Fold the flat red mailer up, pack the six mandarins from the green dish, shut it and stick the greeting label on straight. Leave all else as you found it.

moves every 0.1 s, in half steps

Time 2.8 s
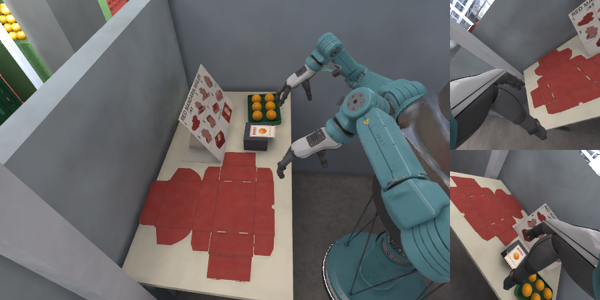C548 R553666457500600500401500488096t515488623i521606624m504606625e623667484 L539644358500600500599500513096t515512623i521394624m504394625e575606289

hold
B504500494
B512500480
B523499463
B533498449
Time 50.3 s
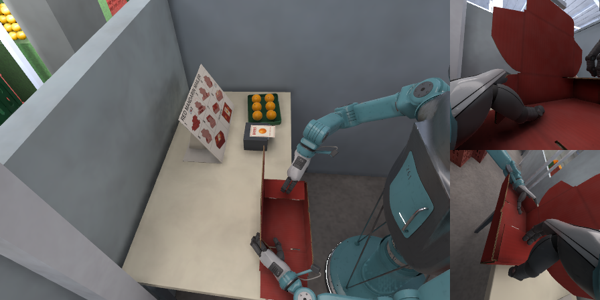C548 R544715395487598515443505418068t515506624i522588625m504588625e609690457 L515735348490545589582554482049t531481623i521416626m504418625e605712285

R471518511475442522500i500501500e531500528
R467522511467444521500e529506518
R467520511467448521500e515506504
R477512508478468514500i499501500e506504497
Ri499500500
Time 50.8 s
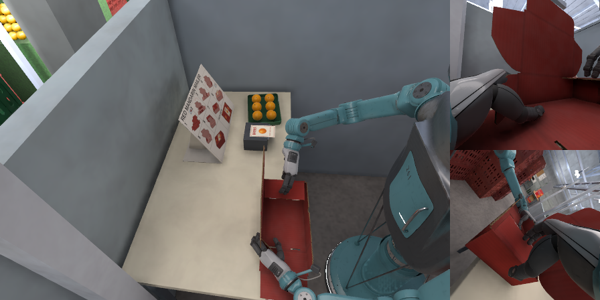C548 R537718397470593481487476404069t515505624i521590625m504588625e614690460 L515735348490545589582554482049t531481623i521416625m504418625e605712285

hold
hold
Ri500499500
R496504499
R496506499500500500500t500505500i500494500m500495500
R494510501496498499500
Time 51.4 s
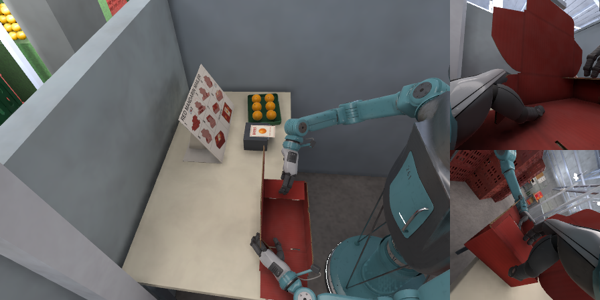C548 R537718396470593480487476404068t515505624i521589625m504588625e614690460 L515735348490545589582554482049t531482623i521416626m504418625e605712285

R494512503495498495500t500505500i500494500m500495500
R495512505495498495500t500505500i500494500m500495500
R497512505495498495500t500505500m500495500
R497514505495498495500i501494500m500495500
R494516503497498494500t500504500i501495500m500495500
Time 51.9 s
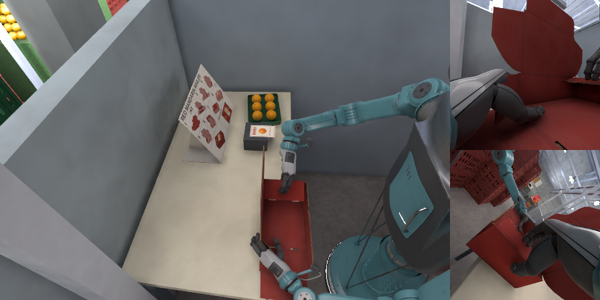C548 R536721397474593474488471405053t516514624i521583625m504580625e613691459 L515735348490545589582554482049t531482623i521417626m504418625e605712285

R494522503505498491500t500504500i500495500m500495500
R494526501513498490500i500501500m500500499
R494530499518498489500t500504500i500501500m500501500
R494532499520498489500i500502500
R496530501520498489500t499504500
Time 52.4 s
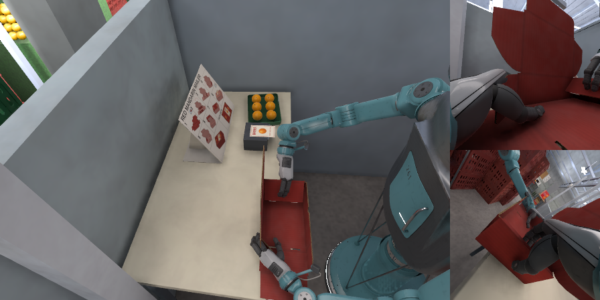C548 R536726397482597483488480403047t516519624i521582625m504580625e608690456 L515735348490545589582554482049t531482623i521417626m504418625e605712285

R496530501521500491500t499504500
R496530503519500491500
R497524507515500492500t500503500
R498514511509500494500t500503500
R496508515505500495500t500503500
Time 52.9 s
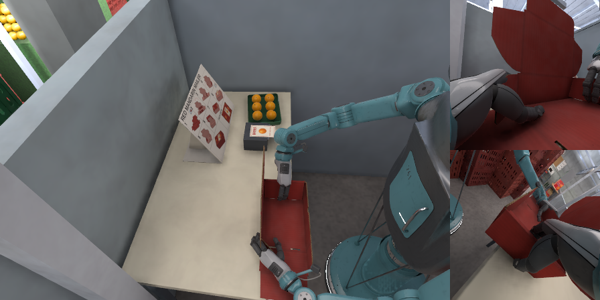C548 R536733399490599498488497401043t515524624i521582625m504580625e604689454 L515735348490545589582554482049t531481623i521416626m504418625e605712285

R497508517505500493500t500503500
R496506515493500495500t500503500m500499500
R498502511474500500500t500503500
R497500509460500504500t500503500m500499500
R497500507456500505500t500503500
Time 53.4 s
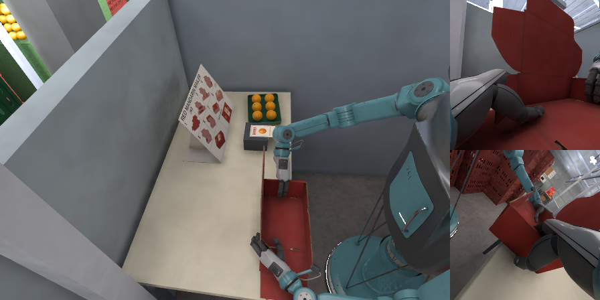C548 R537733402491598483488482402039t515528624i521582625m504582626e607690455 L515735348490545589582554482049t531481623i521416626m504418625e605712285

R497502507456500503500t500503500
R497502507456500503500
R497502507466500503500t500502500m500499499
R496502503484500501500t500502500
R496502499506500499500
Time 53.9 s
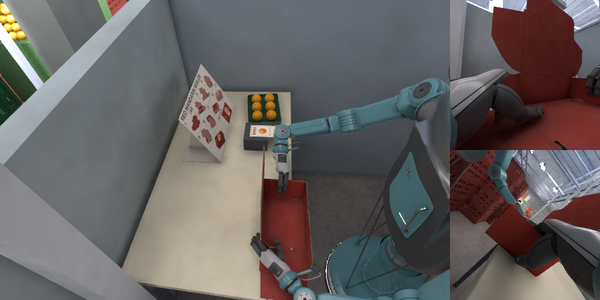C548 R537733402488587453489451413036t515532624i521583625m504582625e610694452 L515735348490545589582554482049t531481623i521416626m504418625e605712285

R495502497528500496500t500502500m500499500
R497504496541500493500t500502500
R497504494545500493500t500502500
R497506494546500495500t499502500m500499500
R495504493544500495500t499502500
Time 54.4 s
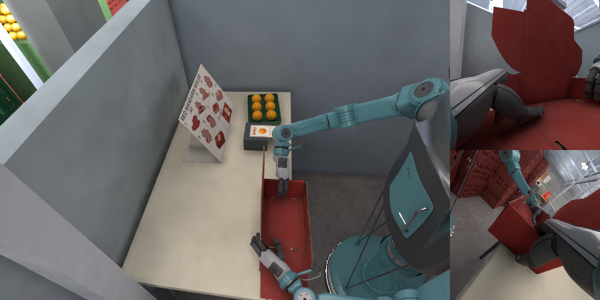C548 R537733402492599485488484402033t515535624i521583625m504583625e606689455 L515735348490545589582554482049t531482623i521416626m504418625e605712285

R495504495534500495500t500502500
R496502499516500497500t500502500
Rt500503500
R498504500
Rt500503500
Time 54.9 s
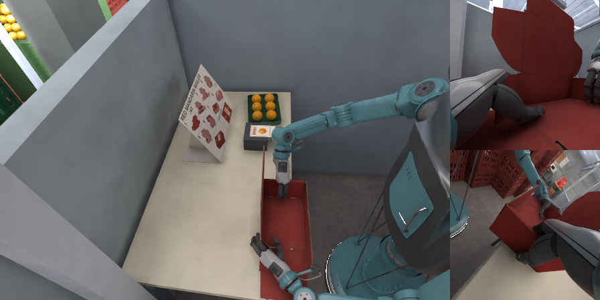C548 R536733402494600500488500401030t515538624i521583625m504583625e603687454 L515735348490545589582554482049t531482623i521417626m504418625e605712285

hold
R498502500506500499500t500503500
R498504498516500497500t501510496i500491500m500495499
R497504496522500497500t503522489i500482498m500490498
R495504497522500497500t504531482i499475495m500487497
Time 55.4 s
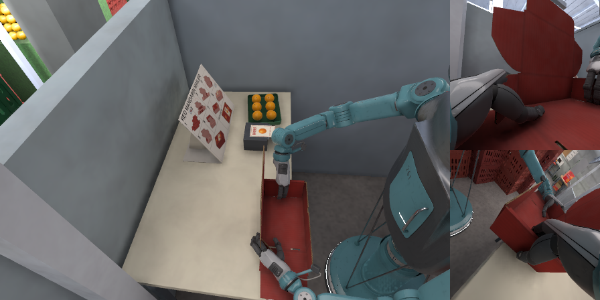C548 R536733402495600508488507401026t515541624i521581625m504581625e601686453 L515735348490545589582554482049t531482623i521417626m504418625e605712285

R498504500504500497500t504530483
R499502504472500502500t504531483
R498496500448500506500t504528485i500487497m500494499
R498494498438500508500m500496500
R495494497436500508500i500488497
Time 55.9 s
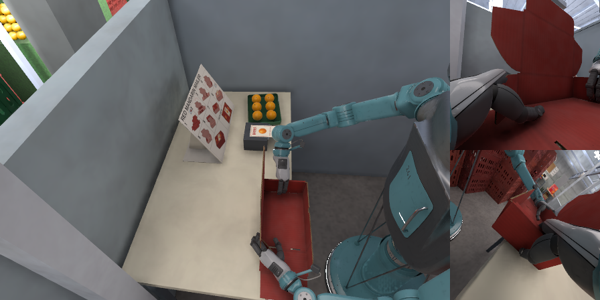C548 R537734404493599484488484402004t515549621i521568624m504569623e607690456 L515735348491545589582554481049t531481623i521416626m504418625e605712285

R496494499436500508500t504526486
R496496503449500508500i500490498
R497500505468500505500t504534482i500492499m500499500
R496504503492498501500t504537480
R496504499514498500500e491488509
